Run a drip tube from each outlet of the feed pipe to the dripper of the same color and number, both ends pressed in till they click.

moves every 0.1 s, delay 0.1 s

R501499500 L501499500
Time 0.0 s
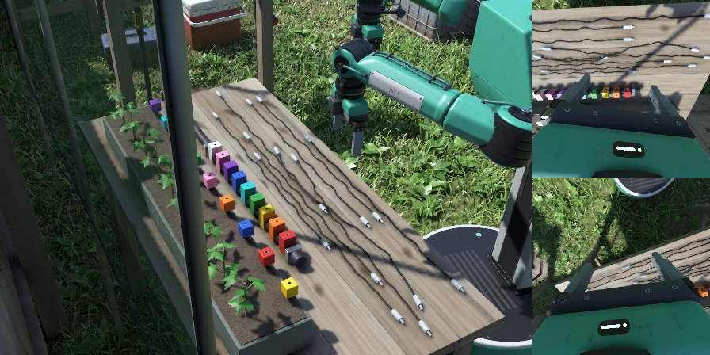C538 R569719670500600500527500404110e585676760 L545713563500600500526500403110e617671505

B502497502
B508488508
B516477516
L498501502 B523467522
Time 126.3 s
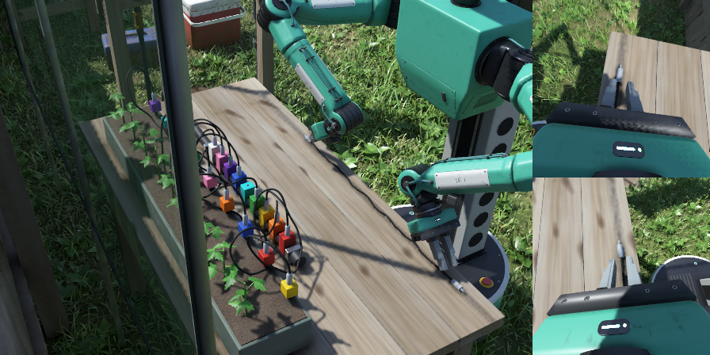C538 R533772654467571563589500546019e505681681 L605771513532571437411500454019e655685504

R492509515 L508509488e512509500
R495510510 L505509492e507509500
R498509506 L503508497e502509500
R499507502 L501506500e499509500
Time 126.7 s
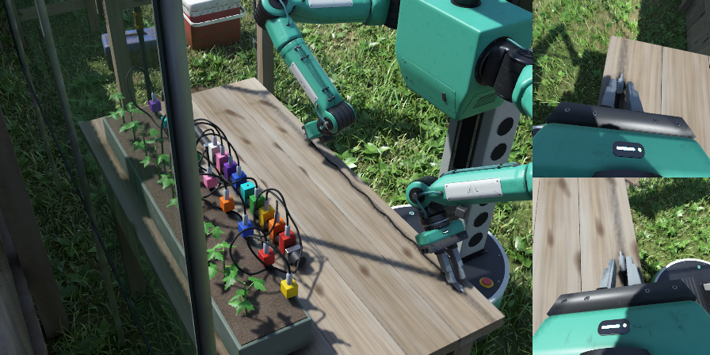C538 R529776660468571563589500546019e503683687 L608775507532571437411500454019e662690504

R500505501 L501504501e499506500
R501503501 L501502501e499504499
hold
hold
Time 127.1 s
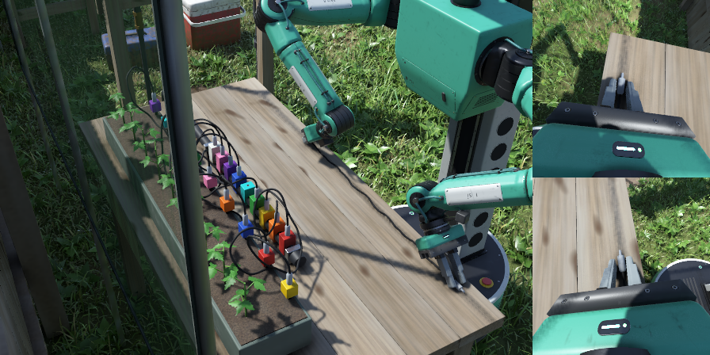C538 R529778661467571563589500546019e503685686 L609778507532571437411500454019e663692504

hold
R500500501500500500481 L500499501500500500481
hold
hold
hold
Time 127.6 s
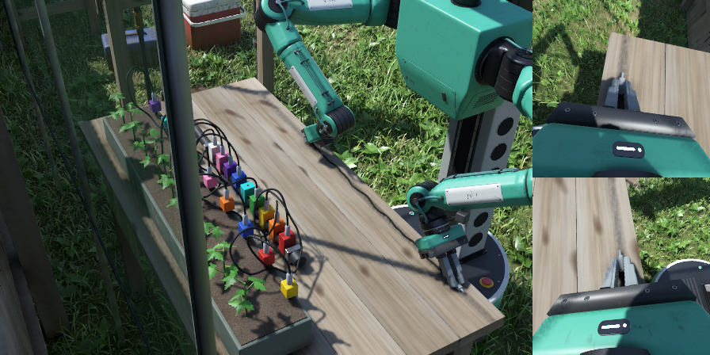C538 R529778661468571563589500546011e503685686 L609778507532571437411500454011e662692504

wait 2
R499493501 L499490502
R498484502 L496479504
R494474503496502501500 L488467508501498503500
R488468503493504501500 L480458511503495507500
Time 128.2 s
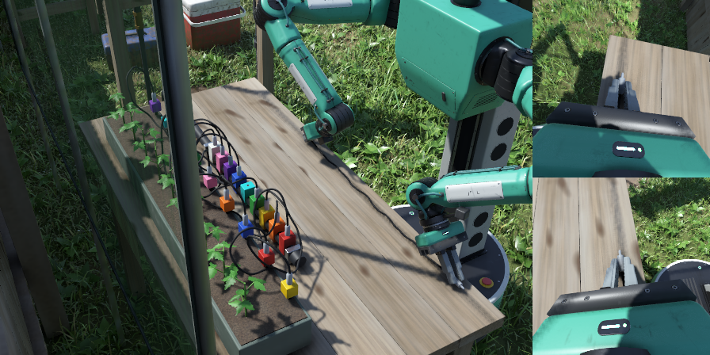C538 R529775661467571563589500546011e503682688 L608774507532571437411500454011e663691504

R483467503490506502500 L474456514504493509500
R481468503488508502500e499473536 L469459516505493511500e488484501
R479470503488508502500 L466463516505493511500
R477471503488508503500 L464464516505492511500
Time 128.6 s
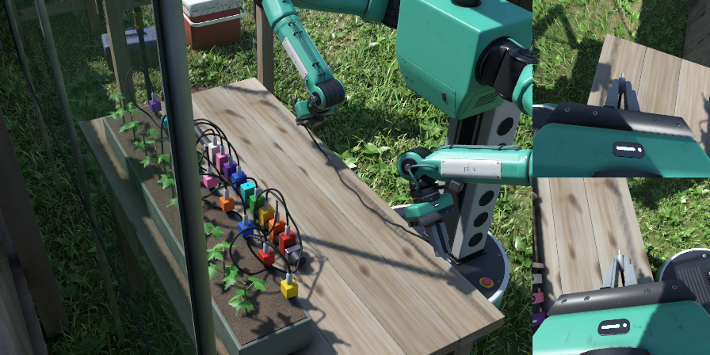C538 R522761662471578555592509537011e502671702 L597756513527579445416492446011e662685504

R475473503487509503500 L462466516506492512500
R474473502487509503500 L459467516506492512500
R473474502487508502500 L458469516505492512500
R471474502487508502500 L457471515505493512500e472486504
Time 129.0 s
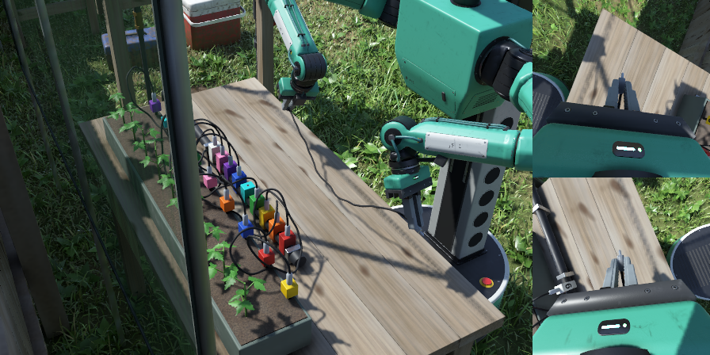C538 R510748662474587541596520520011e504663725 L577740521518588456427482434011e649679505

R470475502487508503500 L456473515505493513500e472487505
R469476501487508503500 L454474514505492513500e470489506
R467477500487508503500 L454476514506492512500e471492506
R465478499487508503500 L453477515506493512500e471492507
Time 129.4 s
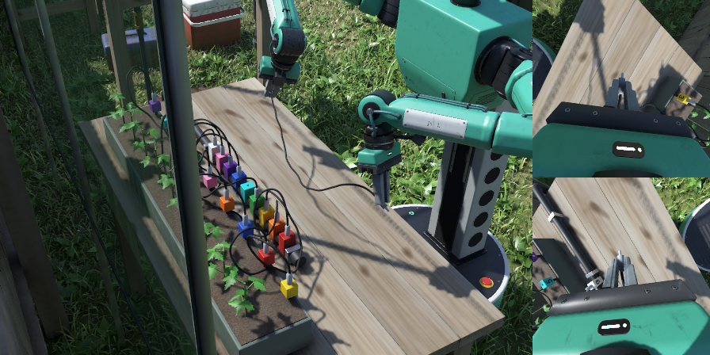C538 R498739663474593528597525506011e506661736 L560729527507593464438476425011e640674507

R464479499487508503500 L452479515505493512500
R463479499487508503500 L452480516505492513500
R463479498487508503500e504502514 L452482517506492513500
R462480497487509503500e503501510 L452482518506493513500
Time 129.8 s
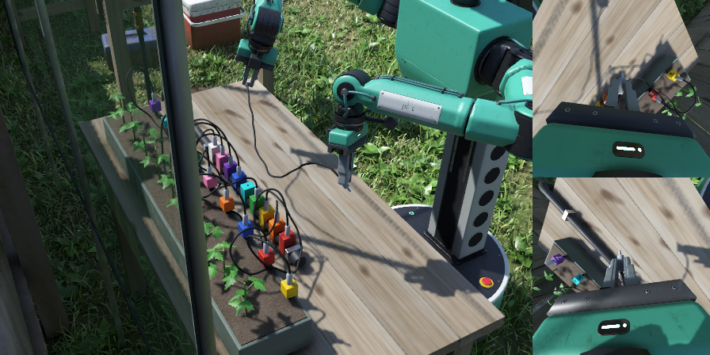C538 R481729662473595512595528488011e509663746 L539720534494596473452474416011e627671511

R460480496486509503500e501504507 L452484519505493512500
R458481496486508503500e500505504 L452486522505492512500
R457482496487508503500e499505501 L453489525505492513500
R458482494487508503500e497505496 L455491528505492513500
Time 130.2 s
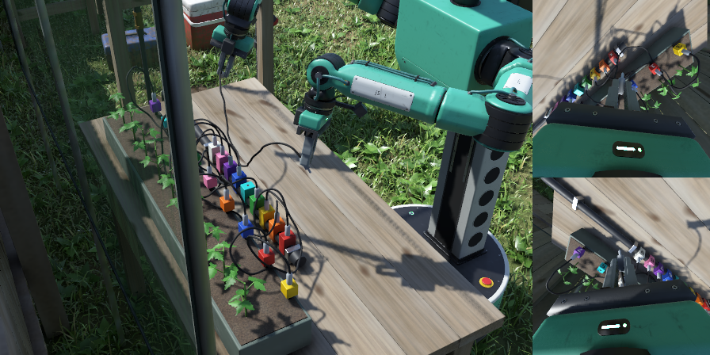C538 R463721661470595497591528469011e510663750 L517713543480596480467474409011e613669517

R459483492487508503500e496505494 L457494531505493513500
R459485492487508503500e495505491 L459497535505493513500
R461487491487508503500e495506490 L464501538506492512500
R464489490487508503500e494507488 L468506541506492512500
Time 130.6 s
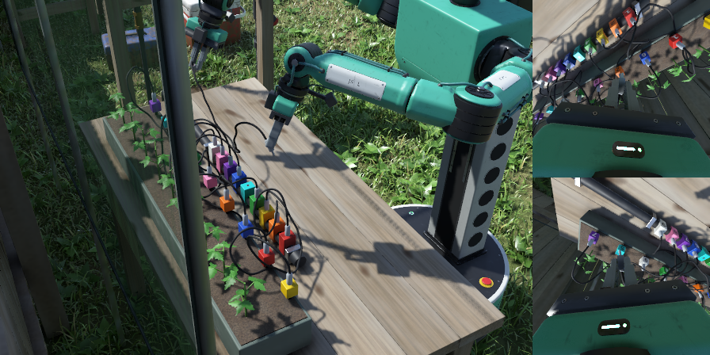C538 R443714658465592482585524453011e509665749 L497711557464592485483477404011e600670524

R470492487487508503500e494507488 L475511543505493513500
R475496485487508503500e494508488 L484518543505493512500
R482503483488508503500e494510489 L496527539505493512500
R489510483488508503500e495512493 L506534533505493512500
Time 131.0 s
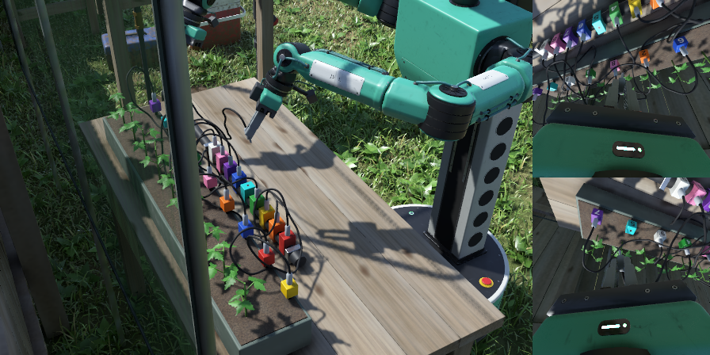C538 R428711654458586470578516439011e507668745 L486716576450586487498484401011e591674531

R495516483488508503500e496513497 L510541524506493511500
R498523485487508503500e496515499 L510546515506493511500
R500530487487507503500 L504548506505493511500
R501534490489507502500 L497548500505494510500
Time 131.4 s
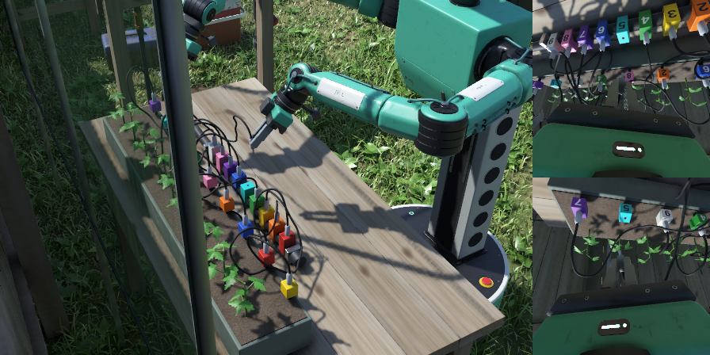C538 R424719647450577461568507427011e505673744 L488734588437577488511493401011e590685530

R501533494493505501500 L492540496503496507500e499530501
R502529497497502501500 L492530495501498504500
R502521499 L494519496
R502514499 L497511497
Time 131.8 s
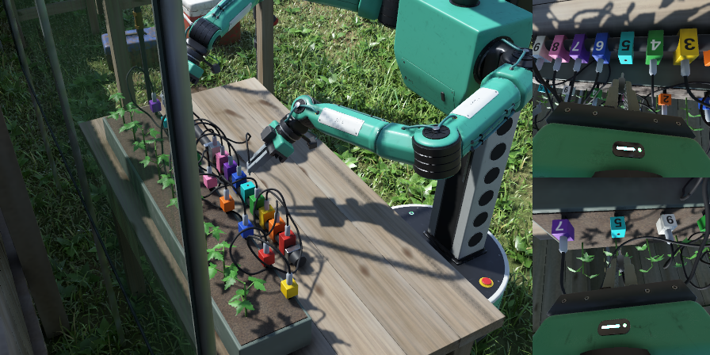C538 R424734644445571456563500422011e504681745 L485752587430570487518500402011e590698530

R502506499 L499504497
hold
hold
hold
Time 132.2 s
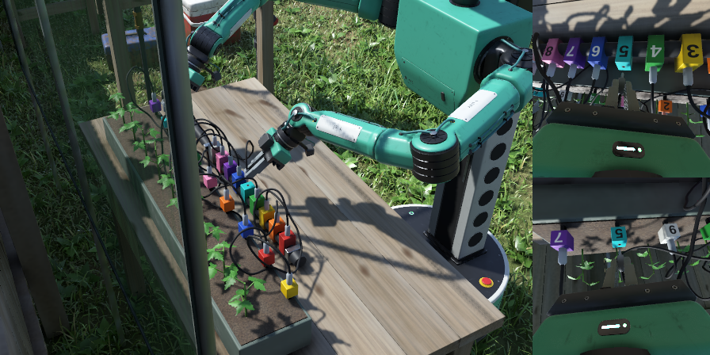C538 R424738644445571456563500422011e504683745 L484755586430570487518500402011e590700530

hold
L502499500
R502498499 L502499499
L502499499
R502498499 L502499499
hold
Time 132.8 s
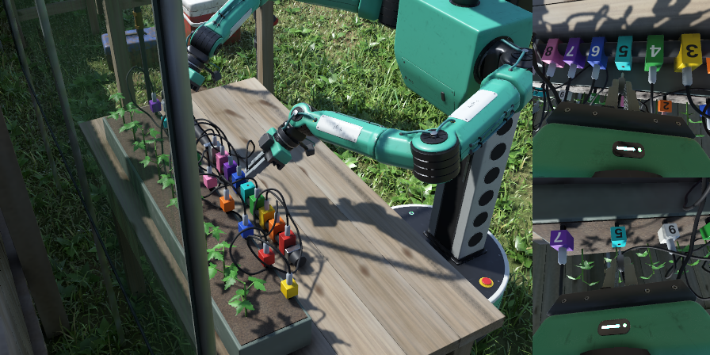C538 R424738643445571456563500422011e504683745 L484755586430570487518500402011e590700530

R502498500499500500500
R502499500
R502502500e499498496 L501502500
R502504500499500500500e498500495 L501505500
R502505499 L502505500501500500500
